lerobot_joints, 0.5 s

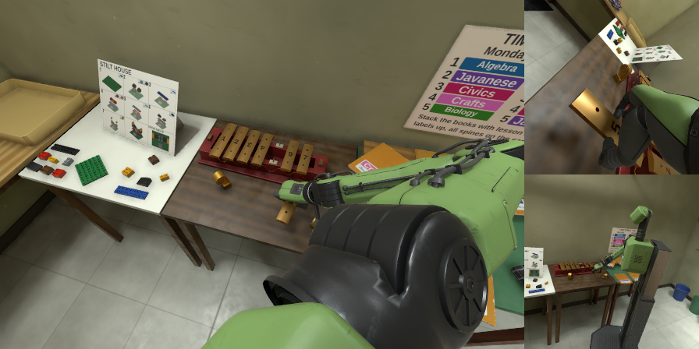R joints -49 69 115 -26 44, 307 -410 77, 10 -28 -96, 95 32 1, 21, tips 17 22 108, 18 71 108, 6 45 63, -10 42 57. Torso joints 749. Base. Head -46 53. Camera 93 -55 756, 43 -43 -79, -72 -70 -1
{"j1.pos": -49.2, "j2.pos": 69.1, "j3.pos": 114.5, "j4.pos": -26.2, "j5.pos": 44.0, "grip.pos": 22, "thumb_x.pos": 16.9, "thumb_y.pos": 21.6, "thumb_z.pos": 107.5, "index_x.pos": 17.7, "index_y.pos": 70.5, "index_z.pos": 107.6, "middle_x.pos": 6.2, "middle_y.pos": 44.6, "middle_z.pos": 62.8, "ring_x.pos": -10.0, "ring_y.pos": 42.4, "ring_z.pos": 56.5, "t1.pos": 748.5, "forward.pos": 0.0, "left.pos": 0.0, "turn_left.pos": 0.0, "pan.pos": -45.9, "tilt.pos": 52.8}

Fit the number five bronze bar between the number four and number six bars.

{"j1.pos": -49.3, "j2.pos": 69.6, "j3.pos": 114.7, "j4.pos": -26.4, "j5.pos": 44.4, "grip.pos": 6, "thumb_x.pos": 17.7, "thumb_y.pos": 40.9, "thumb_z.pos": 99.8, "index_x.pos": 20.0, "index_y.pos": 53.7, "index_z.pos": 99.7, "middle_x.pos": 6.2, "middle_y.pos": 44.6, "middle_z.pos": 62.7, "ring_x.pos": -10.0, "ring_y.pos": 42.4, "ring_z.pos": 56.4, "t1.pos": 748.7, "forward.pos": 73.3, "left.pos": 4.9, "turn_left.pos": 7.6, "pan.pos": -45.9, "tilt.pos": 52.7}
